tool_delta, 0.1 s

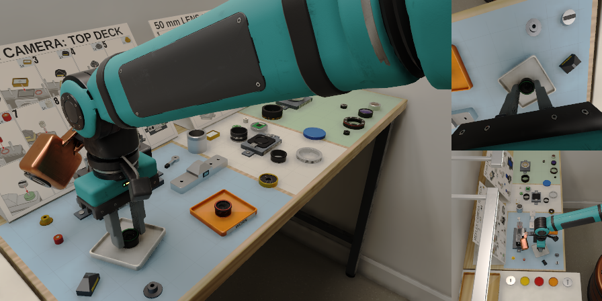R -158 393 429, 0 100 0, -65 0 -76, 31. Camera 419, 0 49 87, 100 1 0

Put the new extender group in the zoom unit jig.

R499495474500500500490
